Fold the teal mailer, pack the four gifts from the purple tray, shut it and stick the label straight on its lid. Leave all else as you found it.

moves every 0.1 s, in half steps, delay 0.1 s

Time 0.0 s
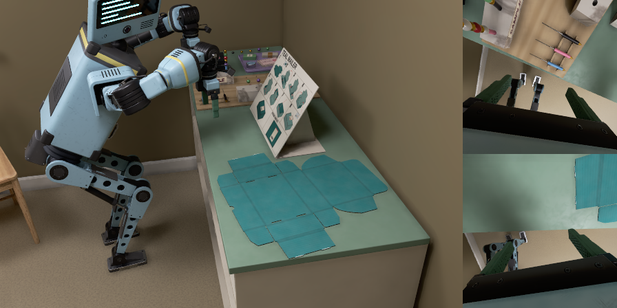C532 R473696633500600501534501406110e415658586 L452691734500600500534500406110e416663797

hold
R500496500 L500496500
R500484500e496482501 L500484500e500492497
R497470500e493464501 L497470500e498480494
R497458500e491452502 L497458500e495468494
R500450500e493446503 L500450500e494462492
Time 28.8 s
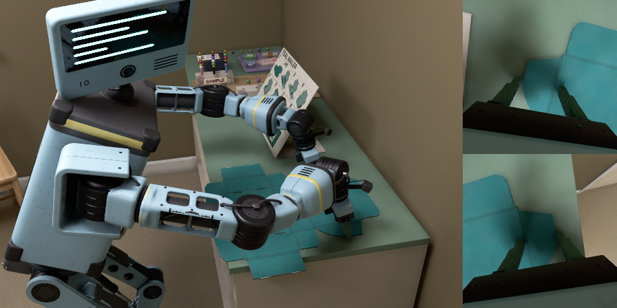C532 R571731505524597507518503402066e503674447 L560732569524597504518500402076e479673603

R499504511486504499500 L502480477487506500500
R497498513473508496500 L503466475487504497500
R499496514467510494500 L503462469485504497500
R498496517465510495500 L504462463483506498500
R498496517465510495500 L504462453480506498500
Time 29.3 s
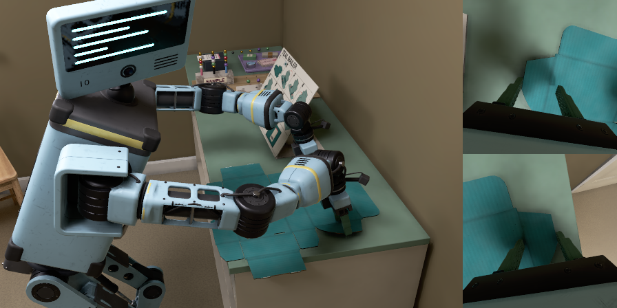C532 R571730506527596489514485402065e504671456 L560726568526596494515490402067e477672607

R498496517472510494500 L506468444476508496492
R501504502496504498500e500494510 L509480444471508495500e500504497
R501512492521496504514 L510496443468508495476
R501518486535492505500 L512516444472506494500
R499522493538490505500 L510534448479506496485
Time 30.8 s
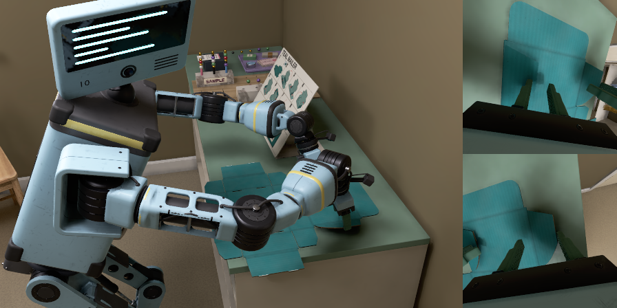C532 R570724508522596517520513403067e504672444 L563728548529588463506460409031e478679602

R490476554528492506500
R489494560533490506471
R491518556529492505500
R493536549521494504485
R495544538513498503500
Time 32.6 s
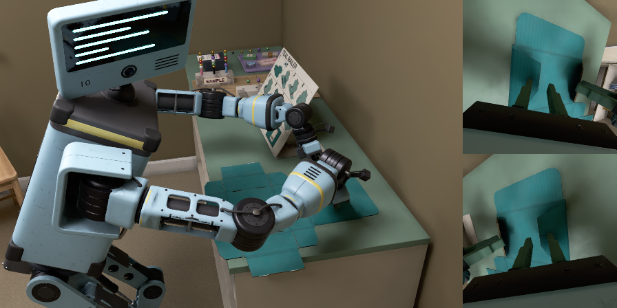C532 R567721524516589543525538411030e503676447 L562722553529589465506461408030e477676606

R483502463470506504500 L478436518513498503540
R472514471467506506500 L448458496516496507540
R467516475468506508500 L420486480524494511530
R467520478468506508500 L405502471527494511500
R472522479469504510500 L404508470527494511500e498488507
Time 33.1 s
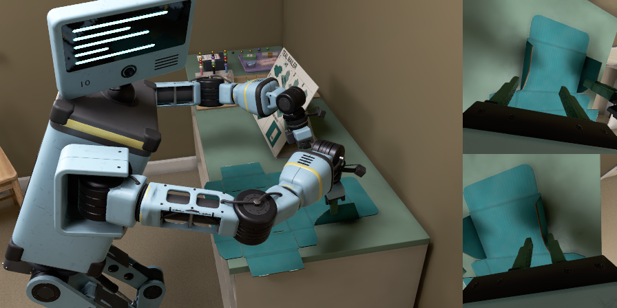C532 R562721515514598517519514403030e504670447 L551710556525595481511478403089e476668612

R482532487479502512500 L402516468526494510500
R491538495492502512500 L407522465525494508500
R496528498499500508500 L415536458517496499500
R500510500 L423546452508500488500
R500502500500500500500 L427552454502500483500
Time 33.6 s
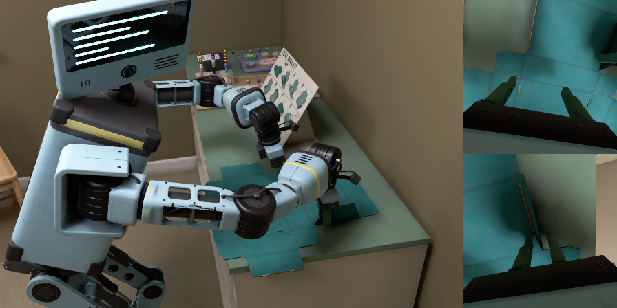C532 R558729512506600501517500401030e504672453 L527715546521598504517500401090e476668612

R498500501500500500470 L432554454502500483500e497534490
L442554457503500485500e501530482
L453548464501502486500
L472538479501502492500
L489526493
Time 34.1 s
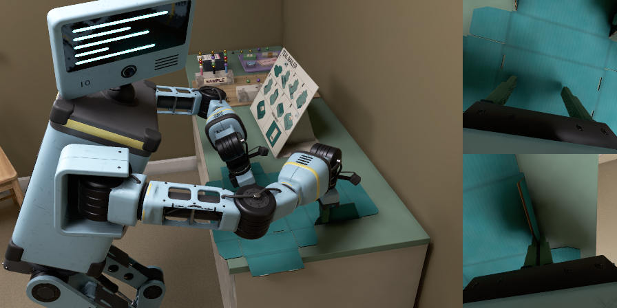C532 R558729512505600501517501401003e504672453 L510729535536593506517500401090e475677608

L500516500
L500514500
hold
hold
R497488500500500497504
R492474499501502492500
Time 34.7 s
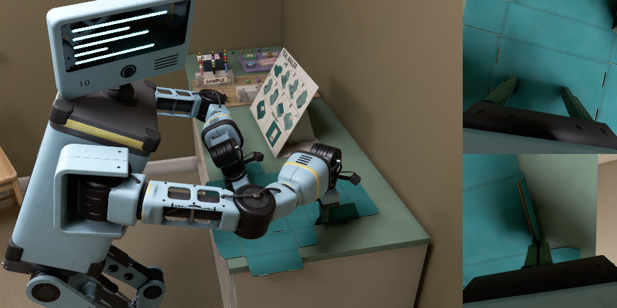C532 R558729512505600501517500401002e504672453 L509731534538592506517500401090e475679607

R486464499502502490500
R480460498502500490500
R473454499503500487500e500480459
R469450500503500482500
R462454497505500478500
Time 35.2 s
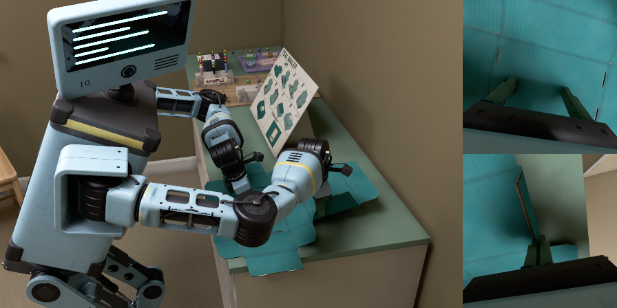C532 R554721511517598503517500401002e504669443 L508731534538592506516500401090e475679607

R453462496505500478500 L501516502
R451466496504500476504
R448470496504500476500
R448476496505498478500
R445482496506498479500
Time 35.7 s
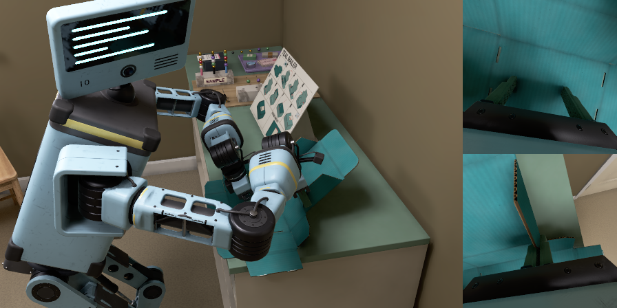C532 R543711509541591506516499401003e502668431 L508731534538592506516500401090e475679607

R442488495505498481500e493500475
R442494495503500482500
R442502495504500479500
R445512496504498473500
R448518496505496471500
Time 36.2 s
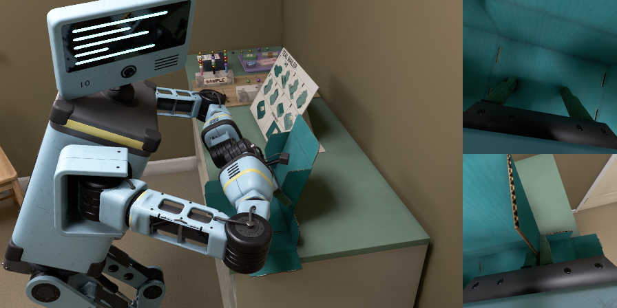C532 R529709506561579509515500401003e500669424 L508731534538592506516500401090e475679607

R451524496505498471500
R453532496503498472500
R453540496504498476500e492536509
R456548497502498480500
R465552498502498483500
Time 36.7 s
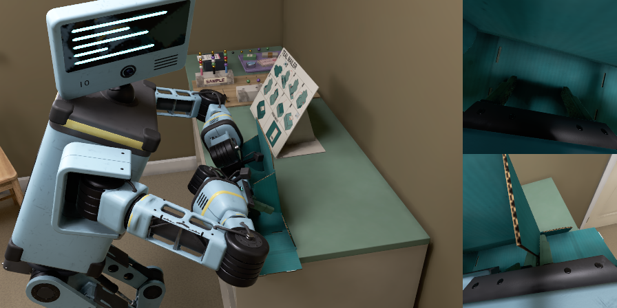C532 R517713504583554513515501401003e497679424 L508731534538592506516500401090e475679607

R477544500501496494500
R491530502
hold
R500518503499498508500
hold
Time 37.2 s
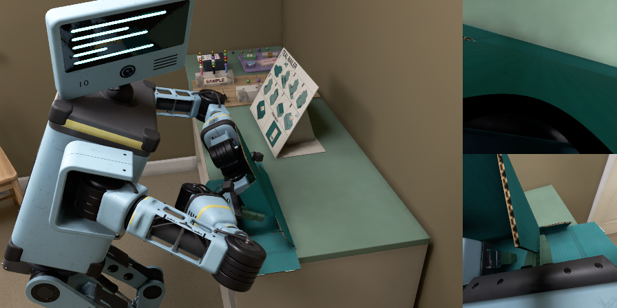C532 R512718504589543514515500401003e496684427 L508731534538592506516500401090e475679607

hold
hold
R503514503499496511500
R515500503496496521500
R531484506495498532500
R540474509495500538500
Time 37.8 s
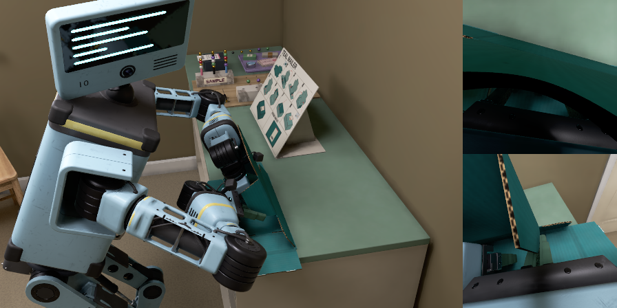C532 R514716504586549514516500401003e496683426 L508731534538592506516500401090e475680607

R540476509495498532500e511452488
R543476509497498531500
R547474511497498531500
R550474511497498528500
R552480510496500527500
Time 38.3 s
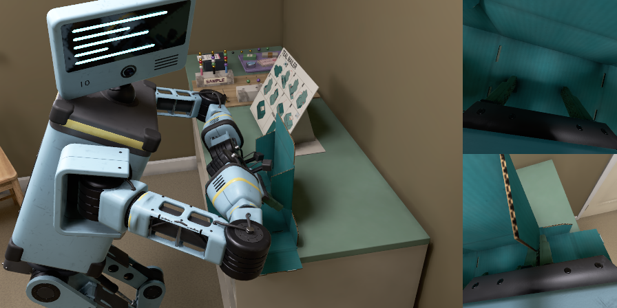C532 R526710506566575511516500401003e499672423 L509731534538592506517499401090e475679607

R552486510497500525500
R548490508496500521500
R532490505499500511500e507484512
R515492503500500503500e504488505
Re501494502
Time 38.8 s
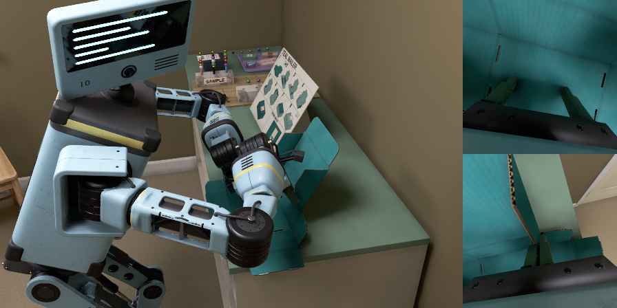C532 R536708508549587509517500401003e501667427 L509731534538592506518499402090e475679607

hold
hold
R502500499502500499538
hold
hold
hold
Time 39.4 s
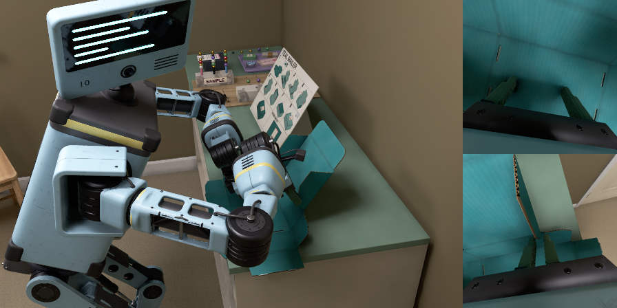C532 R537708508550586509517501401024e501666427 L509731534538592506517500402090e475679607

hold
hold
R482492491500500500519
R448470477
R429462475498496501540
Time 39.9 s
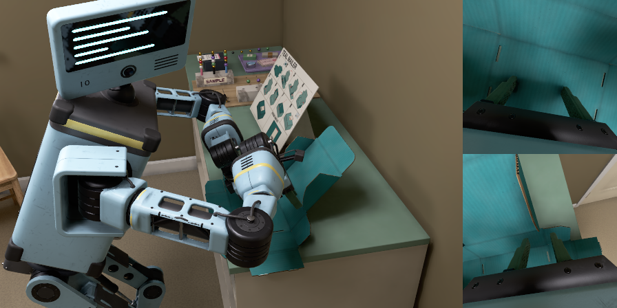C532 R535707508550586509517501401049e501666426 L509731534538592506517500402090e475680607

R431476481495490504531e495482481
R445492493492480506500 L504506505499502508512
R460504501489472506500 L510490512498502517500
R469510507488466507500 L520482522496502524500
R471514508488466507500 L525484528495502529500
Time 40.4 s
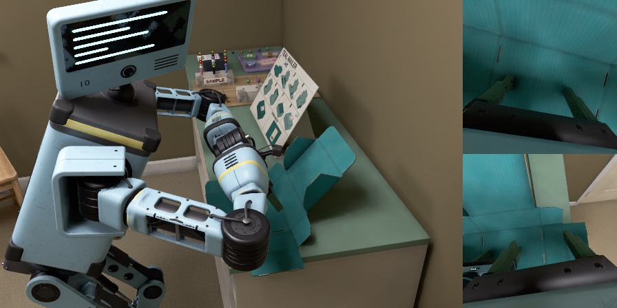C532 R519702504546588511530496405091e500663421 L509731535533594506517500401102e475679608

R469516510489466509500 L525494531495500535500
R469518510489466509500 L527498530493500536500
R469518510489466509500 L523504525494500528500
R469518510488464507500 L514514517497502518500
R469516510488464507500e503494507 L506522508498500510500
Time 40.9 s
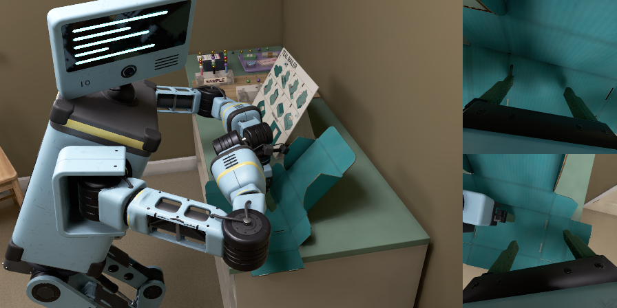C532 R511706506535592515559490420091e500663421 L516729543504600501516500401102e475676610

R469516510489466509500e505492509 L503526503500500503500
R471516508491466508500 L500522500e498504501
R471518508489466506500 L500516500
R471518508488466507500
R473518509489466509500
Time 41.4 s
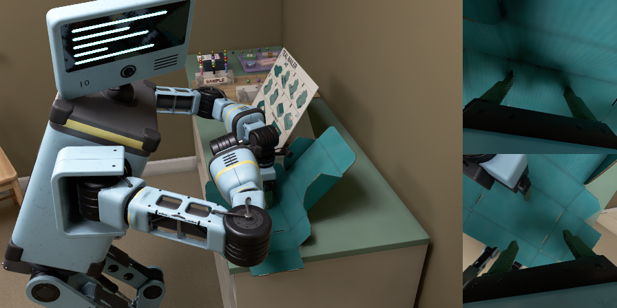C532 R502710508525596515583487445091e501663424 L517732544500600500516500401102e475677609

R473516509489466509500
R472516507488466507500
R471518508488466507500
R472518507488466507500
R475516507489466509500
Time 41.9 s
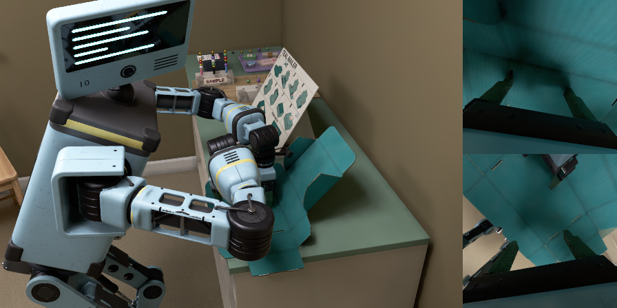C532 R494715510514599510596489476091e502664429 L517732544500600500516500401102e475677609

R478516505491466508500
R478518505491466508500
R480518504488466507500
R483530504489474506500
R484556505495486504500e499520518
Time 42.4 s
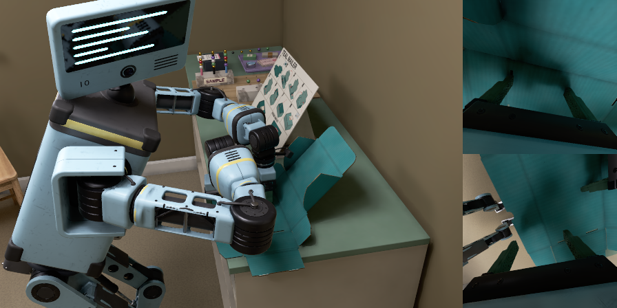C532 R487719511505600503599495509091e504665435 L517732544500600500516500401102e475677609

R488564504e496530511
R494550502
R500530500500500500500
R503516500
R503508500
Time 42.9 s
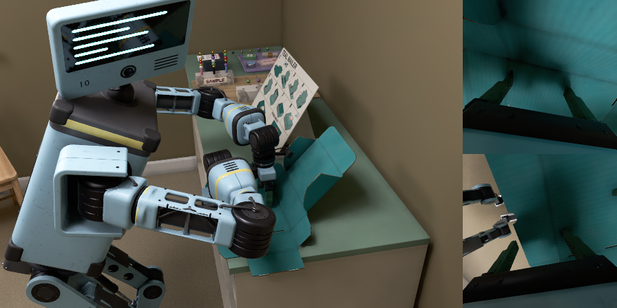C532 R485732512503600501599497516091e503671437 L517732544500600500516500401102e475677609

hold
hold
R502506499
R502510499
hold
hold
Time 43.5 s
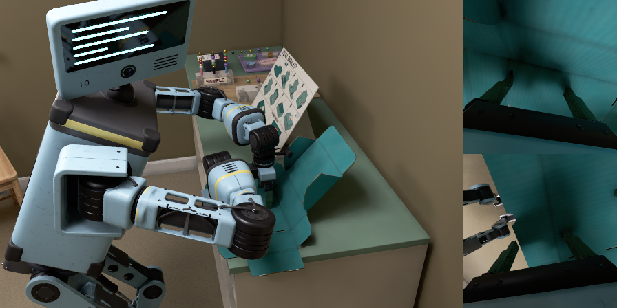C532 R485733512504600501599496516091e503672437 L517732544500600500516500401102e475677609

R505508496500500503483
R511508494
hold
R509508495498500504500
R507502497497500518500
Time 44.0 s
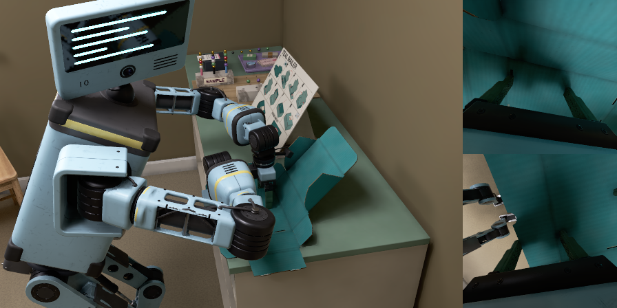C532 R485733512504600501599496516076e503672437 L517732544501600500516500401102e475677609

R507498497494500531500
R509494498493500536500
R509494498493502539500
R509494498494502541500
R509496498495502535500
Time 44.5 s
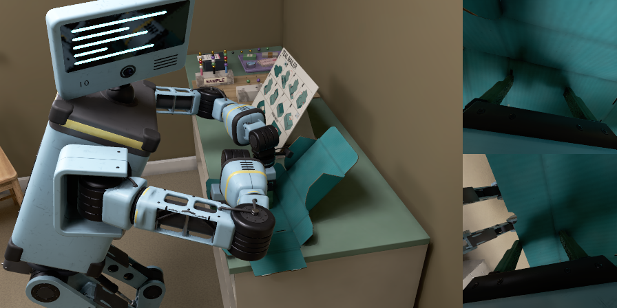C532 R485730512480598497596521517075e503672437 L517732544500600500516500401102e475677609

R499506496496502508500
R491516495501502479513
R491520495504502466500e500490490
R492522496505502465500e501492494
R503526497505502465500
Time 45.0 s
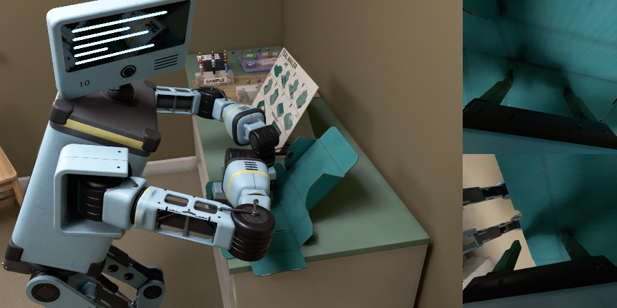C532 R484730512481598497597519517085e503672436 L517732544500600500516500401102e475677609

R505522496503502469489
R509508498502502477500
R513492500500500487500
R514476501501500492500
R517466502501502492500
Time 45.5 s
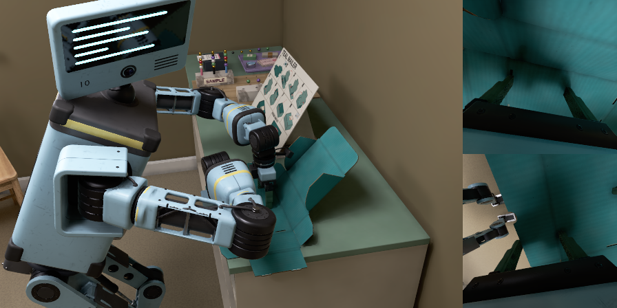C532 R485732511507600501598493516075e503671437 L517732544500600500516500401102e475677609

R519462505502502490500
R521462506502500490500
R521466504502500490500
R527466504501500489500
R533466506501500486500
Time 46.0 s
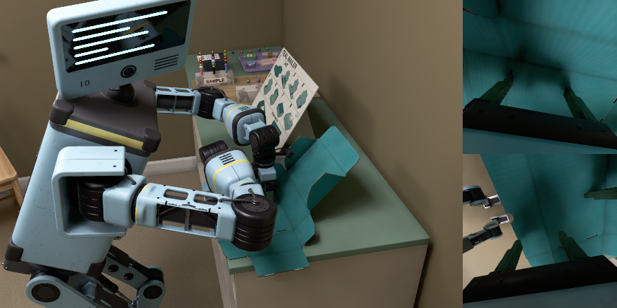C532 R490723512515599503598485516074e504665437 L517732544500600500516500401102e475677609

R542468507501500486500
R550476508502500483500e503472497
R559484509504500479500
R562498509504500476500
R560514508504500476500
